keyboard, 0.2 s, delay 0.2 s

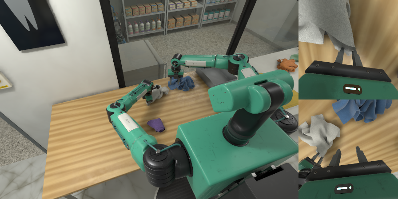R 178 830 922, 1 100 0, 100 -1 -4, 49. L -35 976 846, -1 100 7, 31 7 -95, 27. Base. Camera 990, -2 74 67, 100 2 0

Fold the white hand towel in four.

L> a1 w2 x9
